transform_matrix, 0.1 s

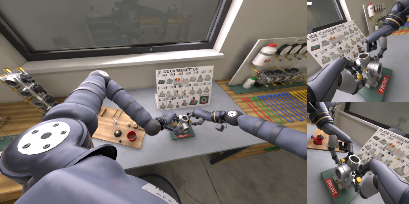R 514 27 81, -19 29 -94, 30 93 23, 14, tips 7 31 122, 23 54 123, 3 66 126, -9 41 57, -22 41 51. L 449 102 82, 27 -31 -91, -96 -13 -24, 13, tips 26 -32 123, 26 -65 126, 5 -56 121, -10 -41 58, -22 -40 52. Base. Head 32 48. Camera 116 43 632, 56 36 -74, 54 -84 0
right matrix: -0.936 0.296 -0.190 0.514 0.233 0.927 0.295 0.027 0.263 0.232 -0.936 0.081; gripper: 0.014; thumb: 0.007 0.031 0.122; index: 0.023 0.054 0.123; middle: 0.003 0.066 0.126; ring: -0.009 0.041 0.057; little: -0.022 0.041 0.051
left matrix: 0.045 -0.961 0.272 0.449 -0.943 -0.130 -0.305 0.102 0.329 -0.243 -0.913 0.082; gripper: 0.013; thumb: 0.026 -0.032 0.123; index: 0.026 -0.065 0.126; middle: 0.005 -0.056 0.121; ring: -0.010 -0.041 0.058; little: -0.022 -0.040 0.052
base: 0.000 0.000 0.000
head: 0.566 0.838

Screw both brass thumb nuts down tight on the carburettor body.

right matrix: -0.956 -0.054 -0.289 0.517 -0.120 0.970 0.213 0.027 0.268 0.238 -0.933 0.081; gripper: 0.024; thumb: 0.013 0.027 0.124; index: 0.024 0.068 0.126; middle: 0.005 0.066 0.126; ring: -0.009 0.040 0.062; little: -0.022 0.039 0.056
left matrix: 0.387 -0.847 0.364 0.449 -0.861 -0.473 -0.184 0.100 0.329 -0.242 -0.913 0.082; gripper: 0.027; thumb: 0.018 -0.026 0.124; index: 0.024 -0.068 0.126; middle: 0.006 -0.070 0.125; ring: -0.010 -0.040 0.064; little: -0.021 -0.039 0.057
